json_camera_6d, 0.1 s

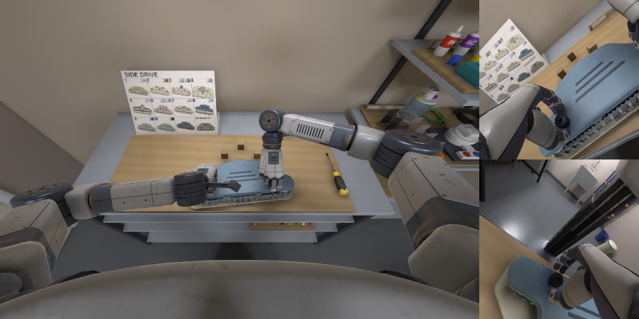R 120 76 640, 1 58 81, 0 81 -58, 34, tips 15 22 124, 23 71 126, 6 72 125, -10 40 66, -21 39 60. L -98 94 626, 0 58 81, 0 81 -58, 34, tips 15 -22 124, 24 -71 125, 6 -72 125, -10 -40 66, -21 -39 59. Base. Head 0 54. Camera 674, 0 -58 -81
{"right": {"position": [0.120, 0.076, 0.640], "rotation": [1.000, -0.007, -0.001, 0.005, 0.811, -0.585], "gripper": 0.034, "thumb": [0.015, 0.022, 0.124], "index": [0.023, 0.071, 0.126], "middle": [0.006, 0.072, 0.125], "ring": [-0.010, 0.040, 0.066], "little": [-0.021, 0.039, 0.060]}, "left": {"position": [-0.098, 0.094, 0.626], "rotation": [1.000, 0.001, 0.000, -0.001, 0.814, -0.580], "gripper": 0.034, "thumb": [0.015, -0.022, 0.124], "index": [0.024, -0.071, 0.125], "middle": [0.006, -0.072, 0.125], "ring": [-0.010, -0.040, 0.066], "little": [-0.021, -0.039, 0.059]}, "base": [0.000, 0.000, 0.000], "head": [-0.001, 0.951]}

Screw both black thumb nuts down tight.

{"right": {"position": [0.120, 0.077, 0.640], "rotation": [1.000, -0.007, -0.001, 0.005, 0.811, -0.586], "gripper": 0.034, "thumb": [0.014, 0.022, 0.124], "index": [0.023, 0.071, 0.126], "middle": [0.006, 0.072, 0.126], "ring": [-0.010, 0.040, 0.066], "little": [-0.021, 0.039, 0.060]}, "left": {"position": [-0.098, 0.094, 0.627], "rotation": [1.000, 0.005, 0.000, -0.004, 0.814, -0.581], "gripper": 0.034, "thumb": [0.016, -0.022, 0.124], "index": [0.024, -0.071, 0.125], "middle": [0.006, -0.072, 0.125], "ring": [-0.010, -0.040, 0.065], "little": [-0.021, -0.039, 0.059]}, "base": [0.000, 0.000, 0.000], "head": [-0.003, 0.950]}
